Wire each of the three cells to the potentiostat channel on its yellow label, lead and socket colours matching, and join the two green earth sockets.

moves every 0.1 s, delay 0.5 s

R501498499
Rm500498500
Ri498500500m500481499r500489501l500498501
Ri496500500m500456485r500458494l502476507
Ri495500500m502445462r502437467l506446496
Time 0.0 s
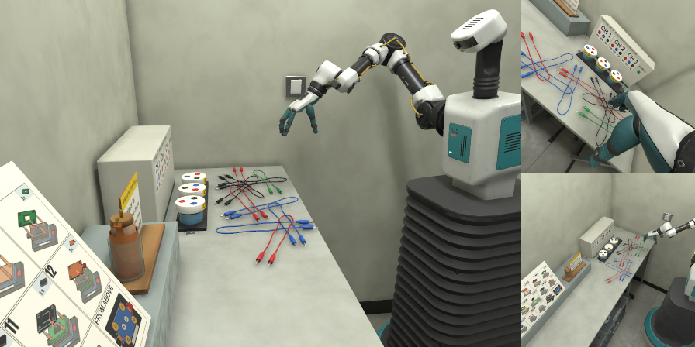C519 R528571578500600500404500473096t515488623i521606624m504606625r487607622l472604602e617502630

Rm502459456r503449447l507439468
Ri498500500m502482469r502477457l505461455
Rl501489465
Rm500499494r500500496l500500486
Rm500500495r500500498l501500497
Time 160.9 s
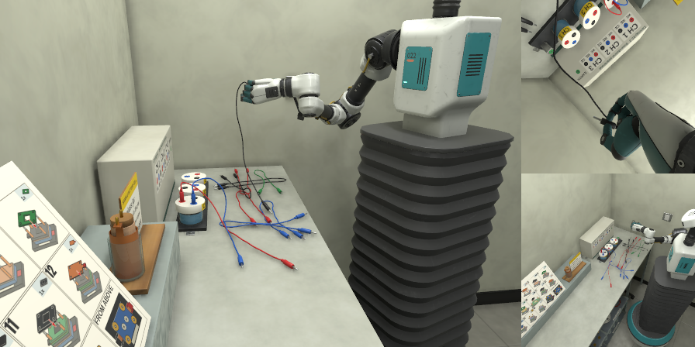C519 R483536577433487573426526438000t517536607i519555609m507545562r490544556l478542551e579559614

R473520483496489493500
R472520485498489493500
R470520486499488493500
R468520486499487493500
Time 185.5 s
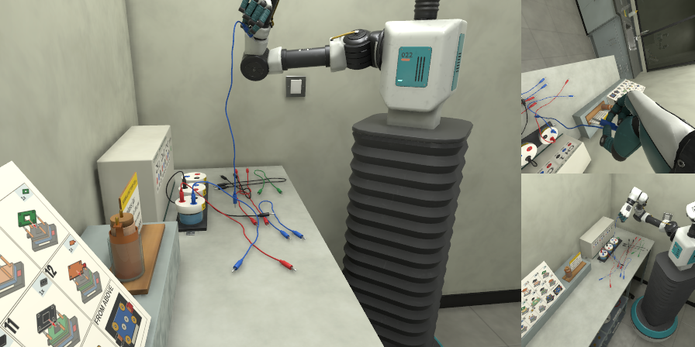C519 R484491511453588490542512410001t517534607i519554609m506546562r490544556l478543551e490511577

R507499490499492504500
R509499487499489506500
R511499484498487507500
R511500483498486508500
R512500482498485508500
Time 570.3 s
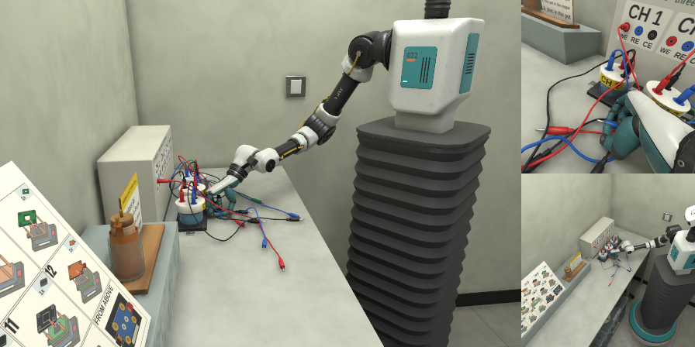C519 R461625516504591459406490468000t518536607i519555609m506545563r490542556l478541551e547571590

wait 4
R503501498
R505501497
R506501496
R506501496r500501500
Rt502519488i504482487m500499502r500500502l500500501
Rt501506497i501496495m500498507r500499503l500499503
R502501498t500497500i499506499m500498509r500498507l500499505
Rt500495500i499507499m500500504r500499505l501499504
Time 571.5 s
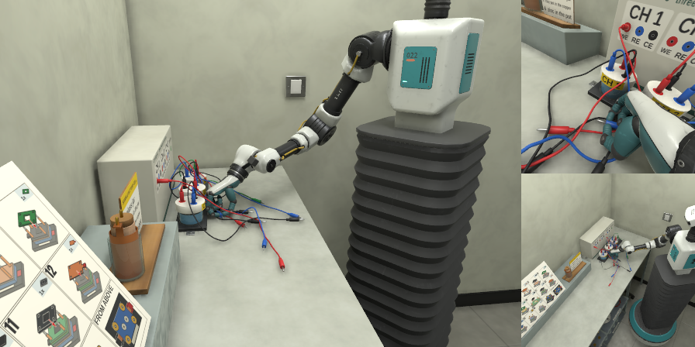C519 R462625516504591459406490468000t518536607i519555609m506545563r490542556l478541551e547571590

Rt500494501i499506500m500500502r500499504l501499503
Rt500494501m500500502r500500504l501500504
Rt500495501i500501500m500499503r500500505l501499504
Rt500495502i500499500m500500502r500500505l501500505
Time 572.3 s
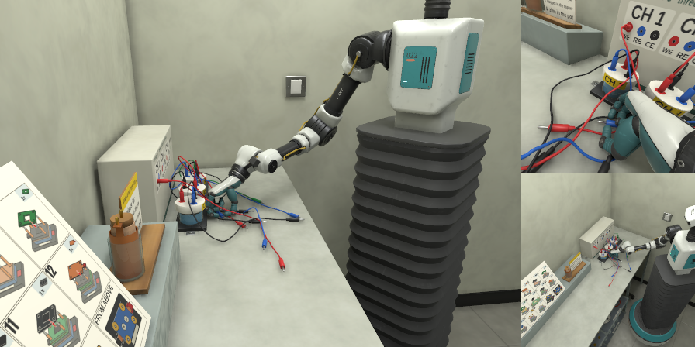C519 R463626515504591459406490468006t518532605i518564608m507543572r490540565l479539558e548571590

R499500506t499498502r501500500l500500498
R499501505
R499502503t498500501r500500499
Rr500499498
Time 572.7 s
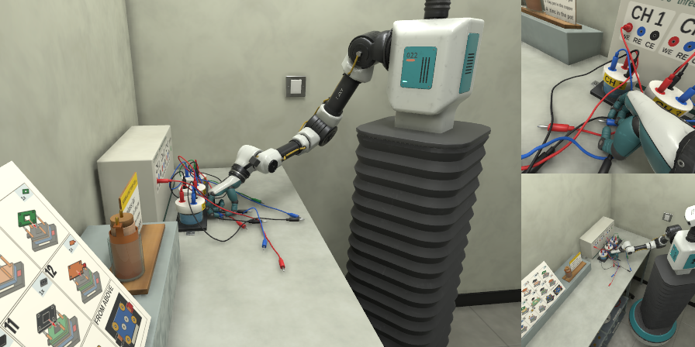C519 R463625515504591459406490468008t518530606i518563608m507544574r490540569l479539562e548571590

R500502501t497500500
Rt498505499i501495500r500500498
hold
Ri500495500
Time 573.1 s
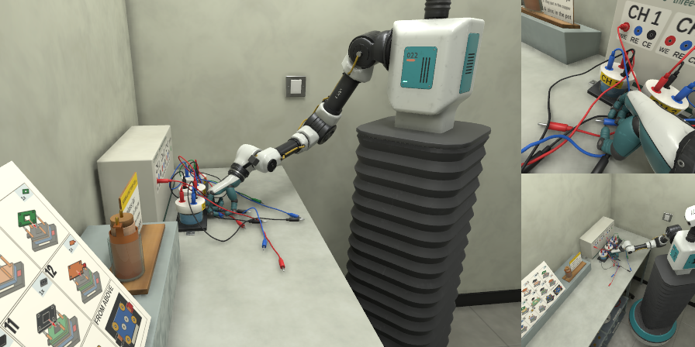C519 R462625517504591458406490468009t519529607i518563608m507544574r491540569l479539560e548570592

Rt498503500i500495500r500500499
Rt499503498i501496498
Rt500513493i503487492m500500497r500500497l500500498
Rt502522486i505479485l501500497
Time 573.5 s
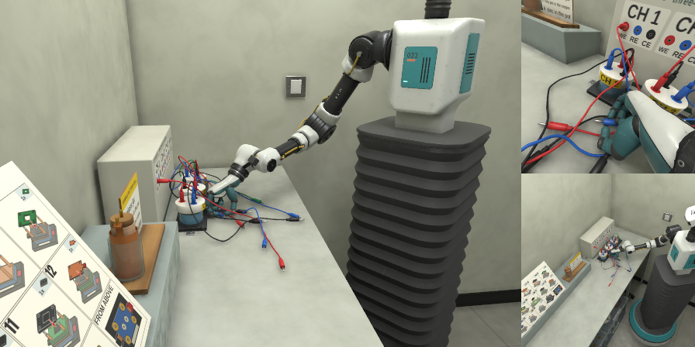C519 R462626517504591459406490468006t519531607i518560608m507544574r490540567l479539560e547570592

Rt502524485i505478484m500500497r500500497
R501501499i505478484m500500497r500500497l501501497
Rm500500497r500500497
Rt502523485i505477483m500500497r500500497l500500498
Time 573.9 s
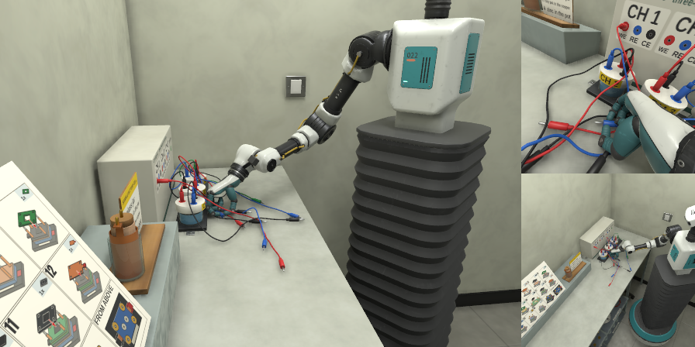C519 R462626517504591459406490468002t519533606i519557608m507544574r490540566l479539560e547570592

Rm500500497r500500497l500500498
hold
Rt502524484i506476482m500500497r500501497l500501498
hold
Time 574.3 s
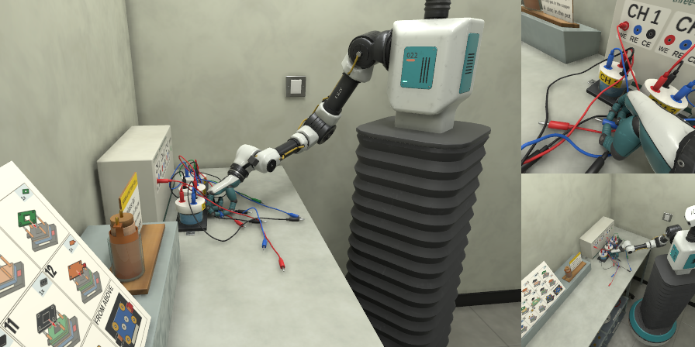C519 R462626517504591459406490468000t519536606i519557608m507544570r490540562l479539556e547570592

Rm500500497l500501498
Rt502525483i506476481m500501498r500501498
hold
hold
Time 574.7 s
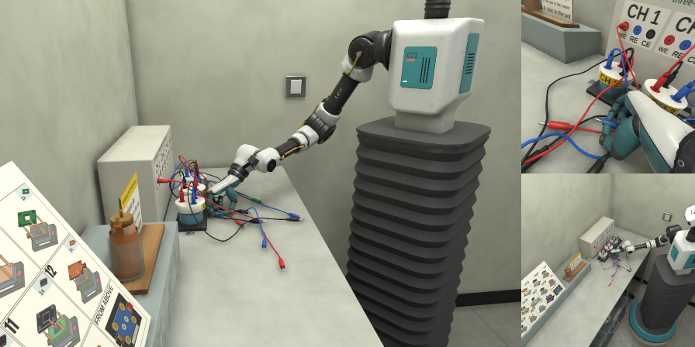C519 R462626518504591459406490468000t519536606i519556609m507544566r490540559l479540553e547570592

Rr499501499l500501499
hold
hold
R501498499
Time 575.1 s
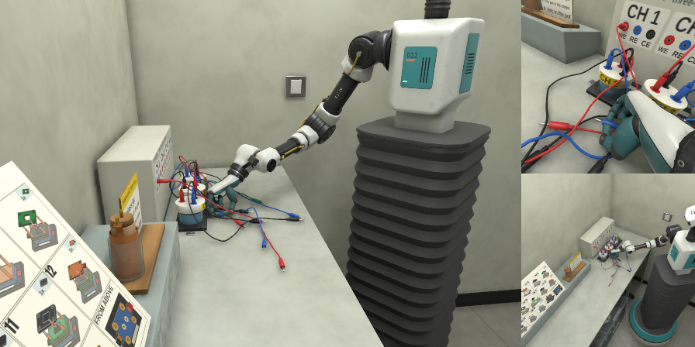C519 R462626517504591459406490468000t519536606i518556609m507545563r490541557l478541551e547570592

R501491499
R501476499
R500457499t502521486i505478484m500500499r500501499
R500450498499505496500t501517490i504482488m500501498l500501499
R498452496499513490500t500514492i503485491
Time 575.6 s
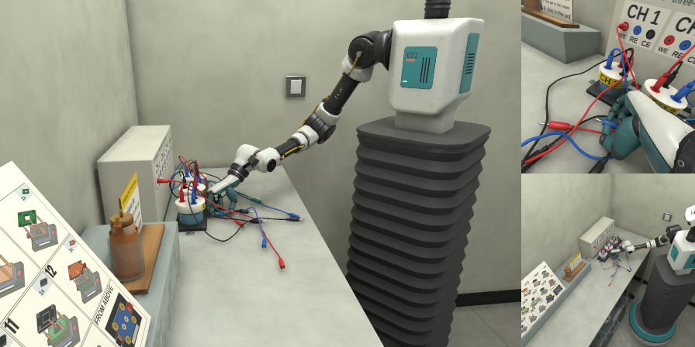C519 R462626518504591459406490468000t519536606i518556609m507545563r490542556l478542550e547570592

R495463494498520486500t501517490i504483489
R493470491495524485500t501519488i504481486m500499501l501499501
R493477491493526485500t502522486i505479484
R492481491492526485500t502524484i506477482r500500501
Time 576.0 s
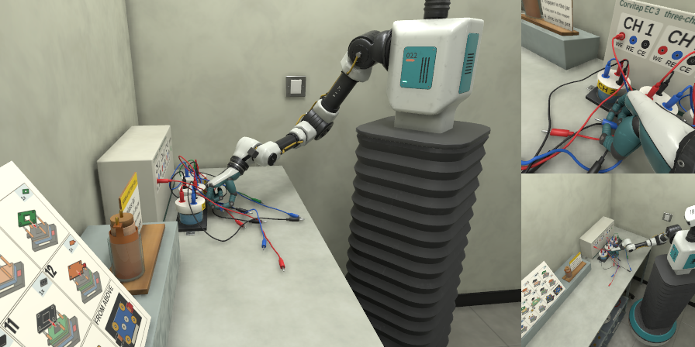C519 R462614518504591458405490469000t519536607i518556609m507545562r490543555l478542550e543563600

R492483491491525486500t501523485i505478483
R492484492490525487500t501519488i504481487m500501499r500501499l500501499
R492484492490526487500t500514492i503485491
R492485491490526487500t500513492i503486491
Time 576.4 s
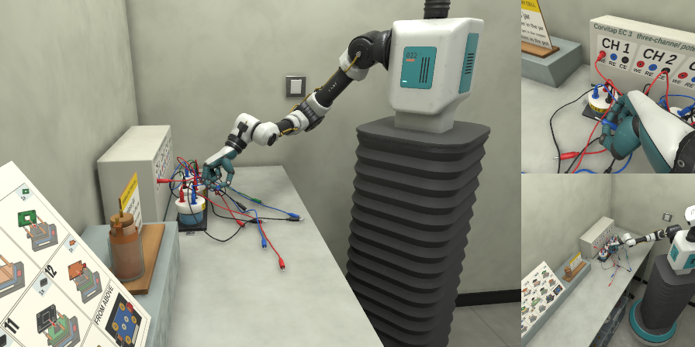C519 R460600515509587451400509498000t519536607i518556609m507545562r490543555l478542550e536561597

R492485491490526488500m500500501l500499501
R492486491490526488500r500500501
R491487491490526488500
R491489491490526489500
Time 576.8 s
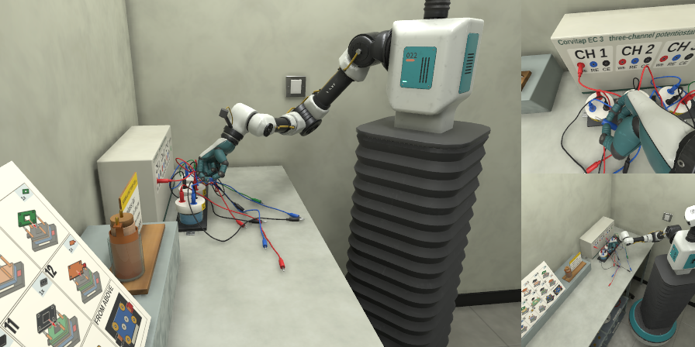C519 R456593511504578437410530531000t519536607i519556610m507545562r490543555l478542550e533563590

R490490491490527489500
R488491492490527489500
R486494492490527489500
R484498492490527490500
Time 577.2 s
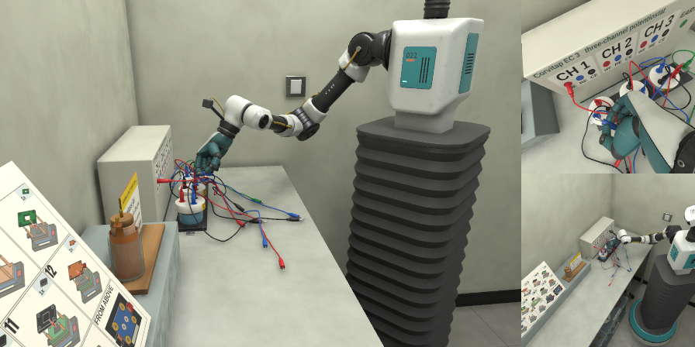C519 R452587508494569428431549553000t519536607i518556610m507546562r490544555l477542550e531565582

R479506492492522493500
R473514494496513496500
R474515496498506498500
R482510498t501516491i504484489l501500500
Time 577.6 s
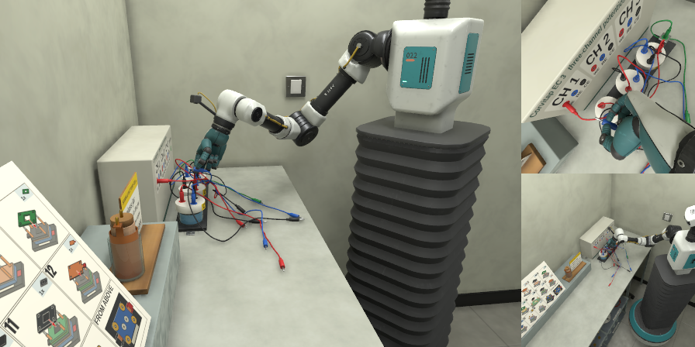C519 R447583505476560424463567565000t519536607i518556610m507546562r490544556l477542551e528567571

R492504499t501518489i504482487
Rt501517490i504482488
Rt500513492i503486491
hold
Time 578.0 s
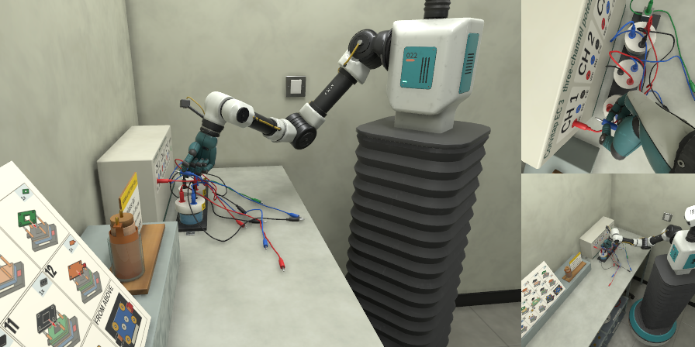C519 R435587502459556428492577564000t519536607i518556610m507546562r490544556l477542551e524565557

hold
hold
hold
hold
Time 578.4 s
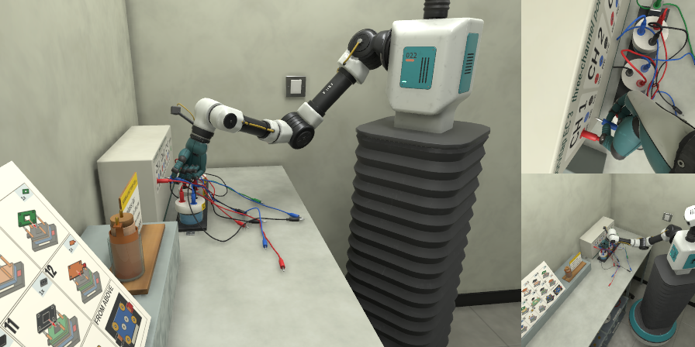C519 R432589501458555428493577563000t519536607i518556610m507546562r490544556l478542551e523565556

R502498501
hold
hold
R501498500500499499500
R501497500501496496500
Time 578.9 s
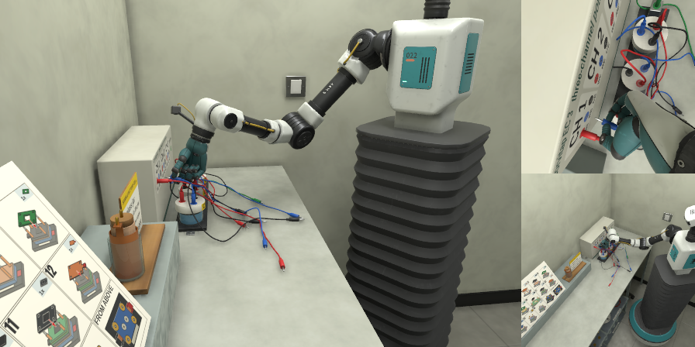C519 R432589501458555428493577563000t519536607i519556610m507546562r490544556l478542551e523565556

R500495501501492493500
R499494501501490491500
R499495502501489491500
R500496501501491493500
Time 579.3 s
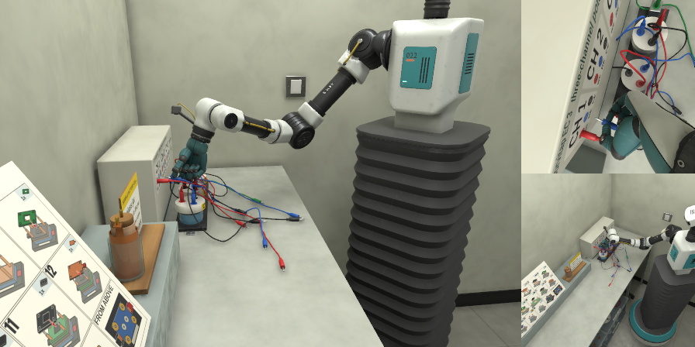C519 R432589501458555428492577563000t519536607i519556610m507546562r490544556l478542551e523565556

R501497501501494495500
hold
R502497500500499499500
hold
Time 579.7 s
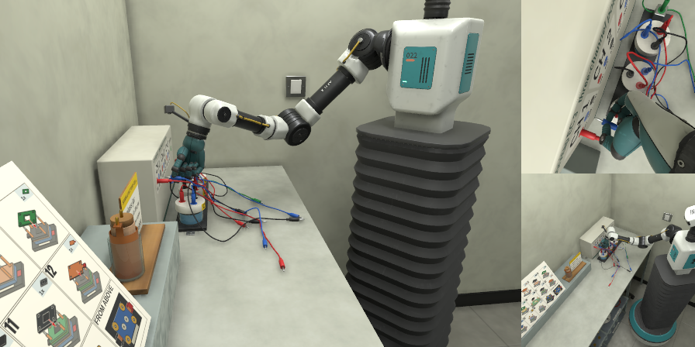C519 R432589502473560425493577564000t519536607i519556610m507546562r490544556l478542551e518559555

hold
R501498500
hold
hold
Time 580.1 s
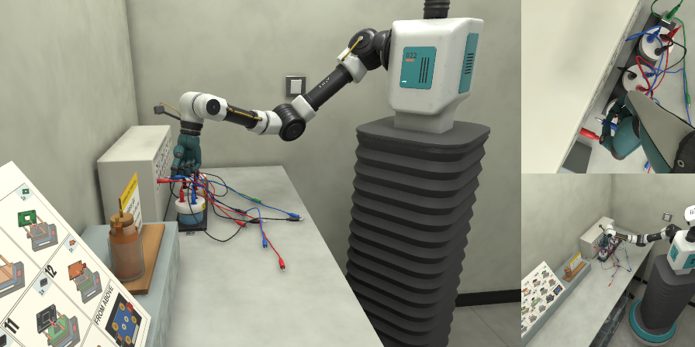C519 R432588502482562424493577564000t519536607i519556610m507546562r490544556l478542551e516557554

R499499499
R497499499500500499500
R496499499
R496499499
R496498499
R496497499
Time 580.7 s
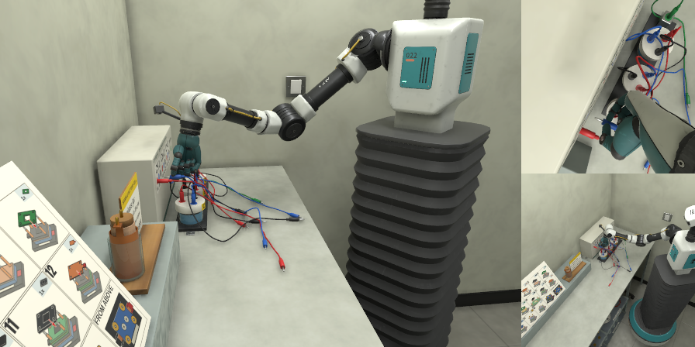C519 R432588502483562423493577564000t519536607i519556610m507546562r490544556l478542551e515557554

R496497499
R496498499
Rt501514492i503485490m500499500
Rt502517490i504483488
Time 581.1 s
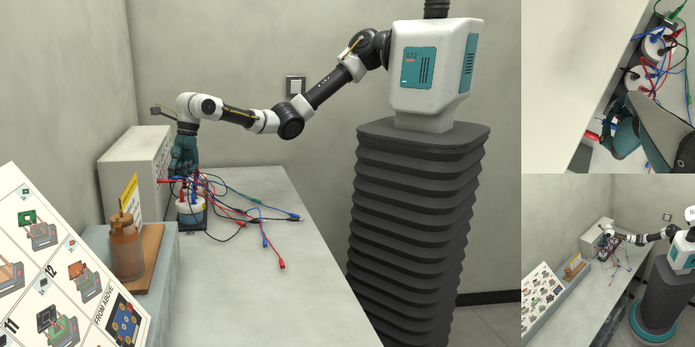C519 R429589501483562423494577563000t519536607i519556610m507546562r490544556l478542551e514555551

Rt503519488i504481486
Rt503521486i505479484
Rt504525483i506476481
R501498500t504525482i506475480
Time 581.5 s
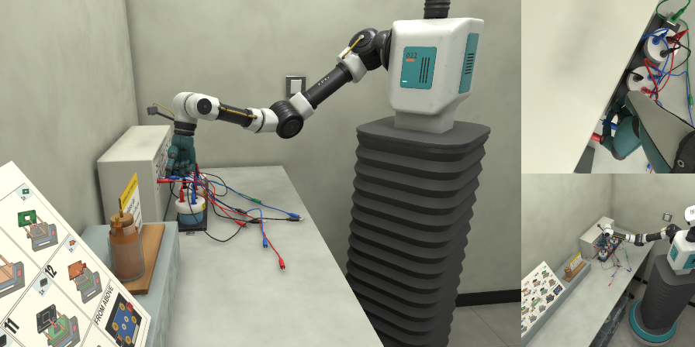C519 R428589501484562423494577564000t518536607i518556610m507546562r490544556l478542551e513554549

R502498500
R502500500i506475479
R502500499t504523484i506477481
R501500499t504525482i506475479
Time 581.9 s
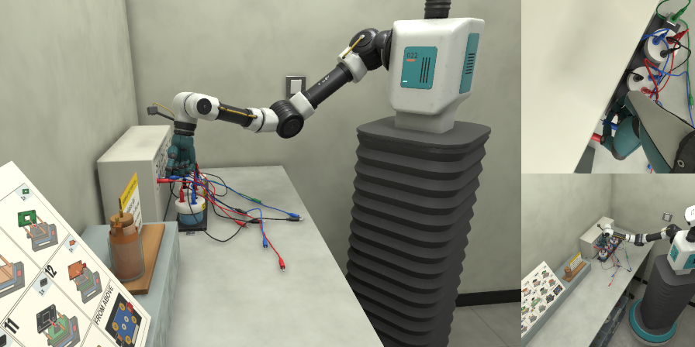C519 R428588501483562423494577564000t517536607i518556610m507545562r490544556l478542551e513554549

R501500498
R500500499
R499499499
hold
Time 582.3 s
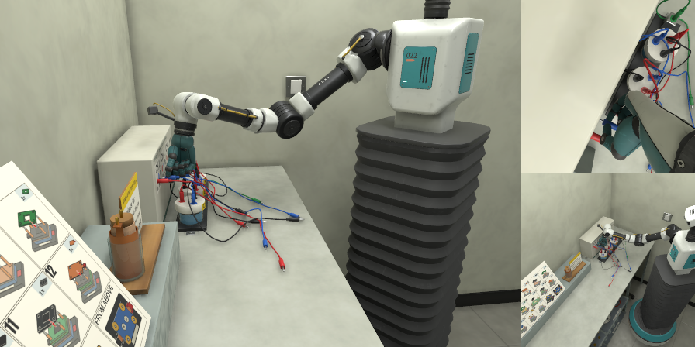C519 R428589501483562423494577564000t518536607i518556610m507545562r490544556l478542551e514555550

hold
R500498499
R501498500
R501497500
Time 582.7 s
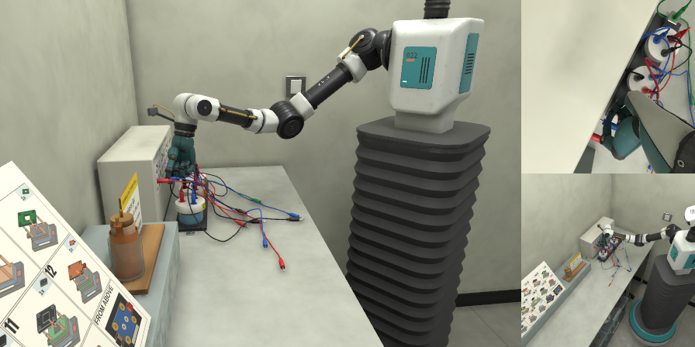C519 R428589501483562423494577564000t518536607i518556610m507545562r490544556l478542551e514555549

R501496501
R501495501
R500494501
R500494501
R500494502
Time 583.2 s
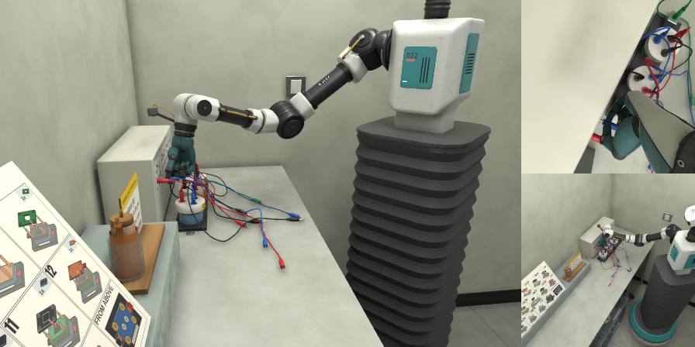C519 R428589501483562423494577564000t518536607i518556610m507545562r490544556l478542551e514555549

R499495501
R499497500
hold
R500498501
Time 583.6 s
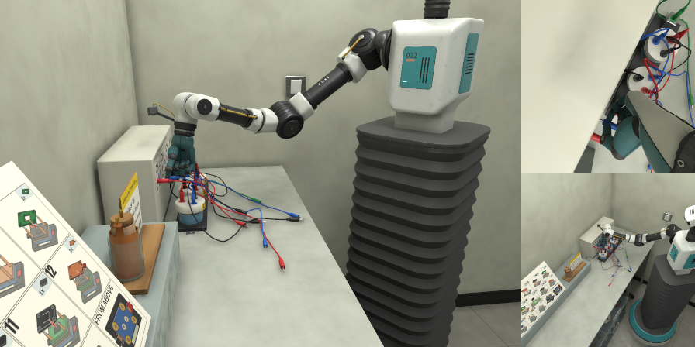C519 R428589501483562423494577564000t518536607i518556610m507545562r490544556l478542551e513554550

R501498501
hold
hold
R501500500
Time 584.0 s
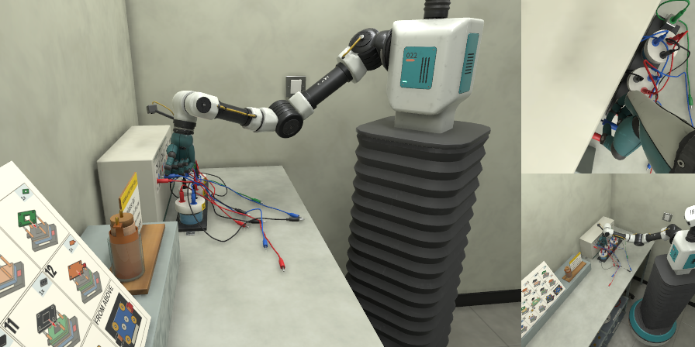C519 R427587501483562423494577564000t518536607i518556610m507545562r490544556l478542551e513554550

R500502500
R498501500
R496501500
R494501499
R494500499
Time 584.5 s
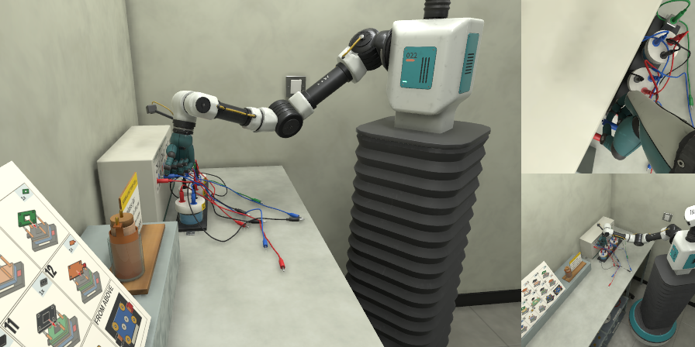C519 R427588501483562423494577564000t518536607i518556610m507545562r490544556l478542551e513554549

R495500499
R496499499
R495499499
R494499498
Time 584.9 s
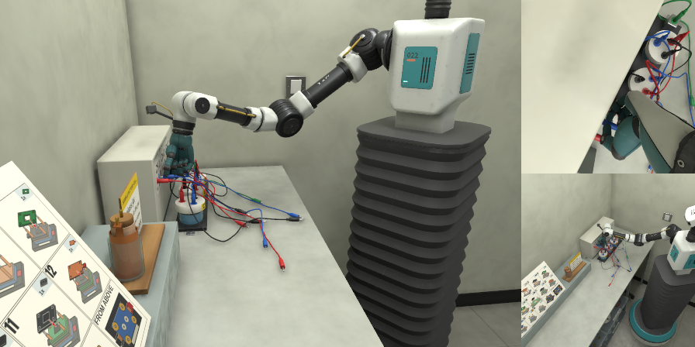C519 R426588501483562423493577563000t518536607i519556610m507545562r490544556l478542551e512552548

R494499498
R495498498
R494498497
R492497497
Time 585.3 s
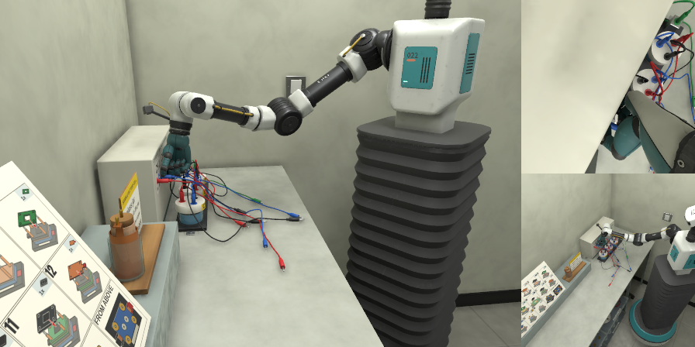C519 R425588501483562423494577564000t518536607i519555609m507545562r490544556l478542551e511551546

R491497496
R490497496
R499500498500500500500
hold
